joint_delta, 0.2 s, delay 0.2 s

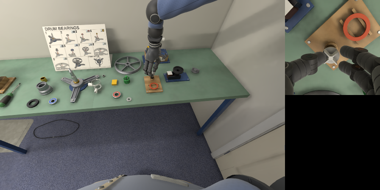R joints 118 19 -128 102 -58 21 28, 769 -69 79, -1 0 -100, -78 63 1, 23, tips 0 -24 176, 15 22 178, -15 22 178. Torso joints 594. Base. Camera 134 -4 605, 64 0 -77, 0 -100 0

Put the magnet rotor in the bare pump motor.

R500500500500500499500493t500502500i500497500m500497500
